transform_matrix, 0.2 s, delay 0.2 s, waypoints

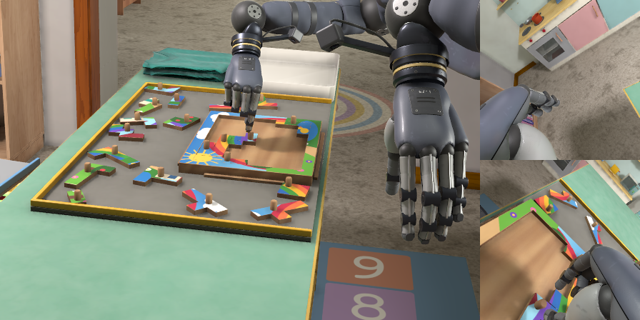R 372 -334 70, 3 1 -100, 19 98 2, 16, tips 14 25 124, 15 68 126, 6 44 73, -10 40 65, -21 39 58. L 359 430 231, 0 0 -100, -17 -99 0, 96, tips 15 12 123, 21 -106 124, 4 -106 125, -13 -107 122, -28 -104 102. Base. Camera 707 1186 595, -19 -91 -37, -98 19 5
right matrix: -0.982 0.187 0.029 0.372 0.187 0.982 0.011 -0.334 -0.026 0.016 -1.000 0.070; gripper: 0.016; thumb: 0.014 0.025 0.124; index: 0.015 0.068 0.126; middle: 0.006 0.044 0.073; ring: -0.010 0.040 0.065; little: -0.021 0.039 0.058
left matrix: 0.986 -0.167 -0.002 0.359 -0.167 -0.986 -0.001 0.430 -0.002 0.001 -1.000 0.231; gripper: 0.096; thumb: 0.015 0.012 0.123; index: 0.021 -0.106 0.124; middle: 0.004 -0.106 0.125; ring: -0.013 -0.107 0.122; little: -0.028 -0.104 0.102
base: 0.000 0.000 0.000

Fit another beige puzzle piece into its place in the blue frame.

right matrix: -0.911 0.413 0.028 0.432 0.413 0.911 0.004 -0.292 -0.024 0.015 -1.000 0.079; gripper: 0.017; thumb: 0.015 0.024 0.124; middle: 0.006 0.044 0.074; little: -0.021 0.039 0.059
left matrix: 0.985 -0.172 -0.002 0.359 -0.172 -0.985 0.001 0.430 -0.002 -0.001 -1.000 0.231
